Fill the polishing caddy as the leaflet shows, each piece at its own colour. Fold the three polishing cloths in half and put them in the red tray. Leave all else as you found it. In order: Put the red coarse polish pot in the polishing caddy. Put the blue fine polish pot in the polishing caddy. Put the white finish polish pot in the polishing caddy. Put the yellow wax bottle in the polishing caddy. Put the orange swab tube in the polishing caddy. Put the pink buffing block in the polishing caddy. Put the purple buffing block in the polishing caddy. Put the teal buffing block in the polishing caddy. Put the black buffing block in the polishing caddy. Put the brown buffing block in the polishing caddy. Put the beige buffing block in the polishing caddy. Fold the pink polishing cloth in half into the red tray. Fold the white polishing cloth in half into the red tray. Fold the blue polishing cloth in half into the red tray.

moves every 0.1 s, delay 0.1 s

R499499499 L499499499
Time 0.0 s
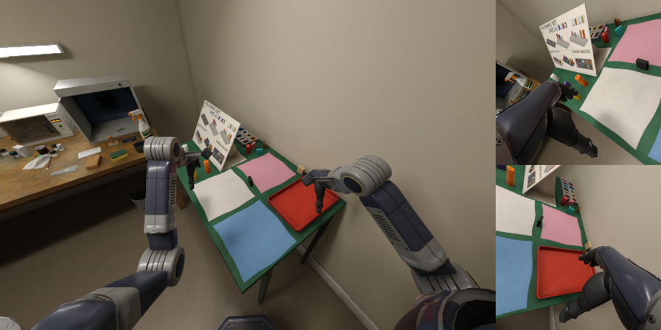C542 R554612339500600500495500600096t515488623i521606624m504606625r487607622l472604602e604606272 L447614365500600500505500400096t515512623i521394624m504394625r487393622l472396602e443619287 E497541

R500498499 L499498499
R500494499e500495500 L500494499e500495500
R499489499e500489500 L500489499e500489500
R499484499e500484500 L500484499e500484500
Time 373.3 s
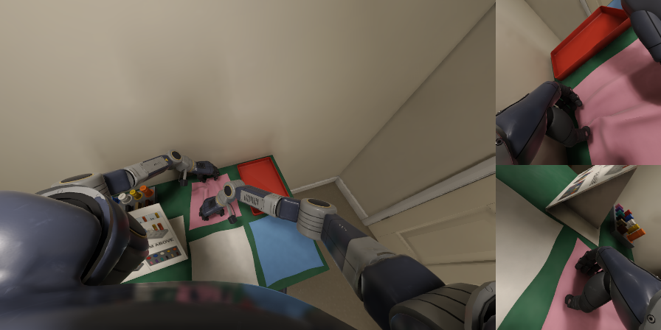C556 R459695309500600499402500478052t515513625i521581626m504580625r488581621l472583609e545613282 L449690355501600500405501469042t515481624i521425625m504425625r488424621l472422609e397595292 E512556

R501503499
Rm500501500
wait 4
Rt499501500
Rm500502501
R502502499t500504500i500498500m500500501r500493500l500494500
Rt500511499i500495500m500498500
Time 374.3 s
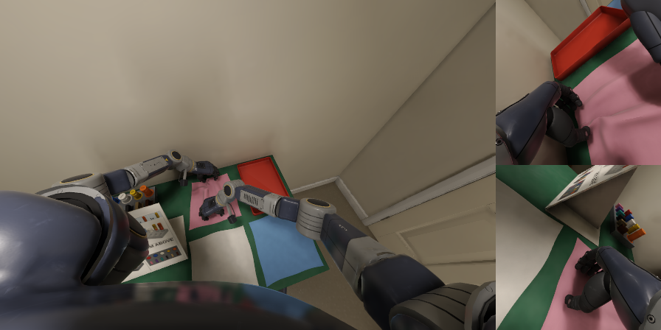C556 R459695309500600499402500478053t515513625i521580626m504580625r488581621l472583609e545613283 L449690355501600500405501469042t515481624i521425625m504425625r488424621l472422609e397595292 E512556

Rt501517498i500491499m500496499
R501503499t501519497i500490499m500494499l500497500
Rt501516497i500490498m500494499r500497500l500496500
Rt500510498i499492499m500495500r500495500l500495500
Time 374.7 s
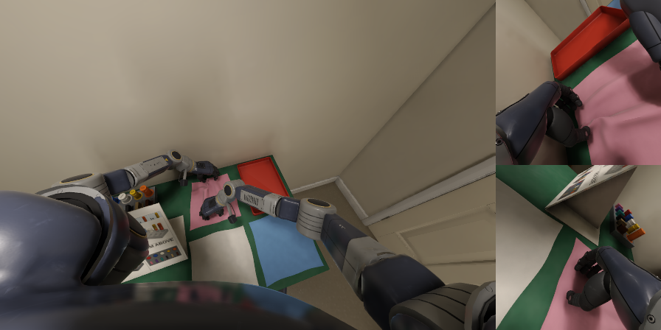C556 R459695309500600499402500478034t516526623i521575625m504576624r488575621l472576610e545613282 L449690355501600500405501470042t515481624i521425625m504425625r488424621l472422609e397595292 E512556

Rm500496500r500494500l500495500
R503503498t499497501i500495500r500495500l500496500
R504504499t499496501l500496500
Rt499495502i500496500m500499501r500498500
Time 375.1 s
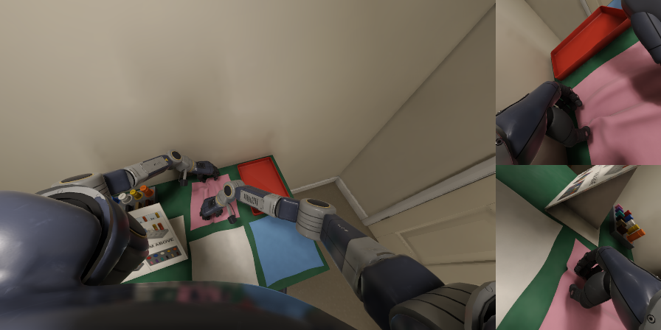C556 R459695309499600499402499478026t516531622i521572625m504572624r488569621l472571610e545613282 L449690355501600500405501469042t515481624i521425625m504425625r488424621l472422609e398595292 E512556

Rt500496502i500497500r500498500 L501499499
Rt500496501
Rr500500501
Rt500494501i500498500m500501500r500503500l500503500
Rt500493501i500499500r500506500l501505500
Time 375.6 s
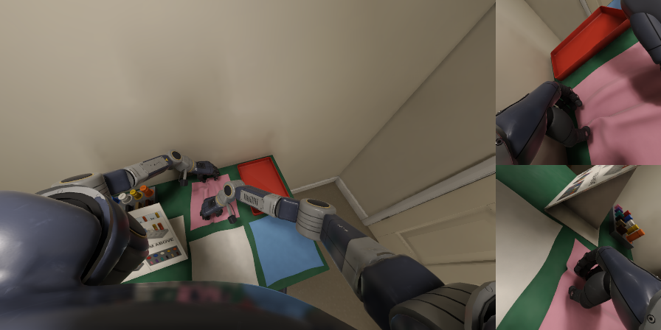C556 R459695309499600499402499478028t515528623i521572625m504571625r488567622l472569610e545613282 L449690355501600500405501470042t515481624i521425625m504425625r488424621l472422609e398595292 E512556

Rt500493501i500501500m500502500r500506500l501506500
Rt499494501i500498500m500499500r500502500l500502500
Rt499494501i500497500
Rt500497501i500499500m500501500r500495500l500496500
Rt500504500i500497500m500499500l500496500
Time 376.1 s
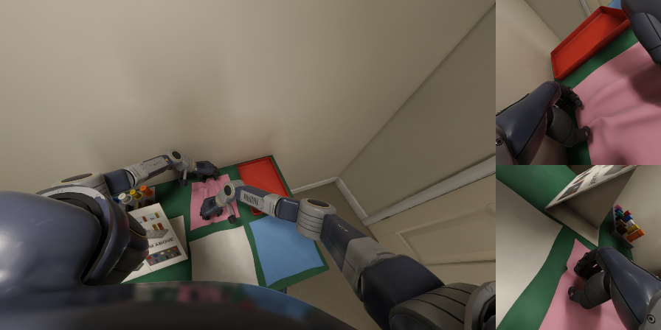C556 R459695309499600499402499478030t515527623i521572625m504571625r488571622l472573610e545613282 L449690355501600500405501470042t515481624i521425625m504425625r488424621l472422609e398595292 E512556

R504504499t501511498i500493499m500497500
Rt501514496i500491498m500496499
Rt501513496i500489498m500496499r500499500l500498500
Rt499489503i500496500m500499501r500502500l500501500
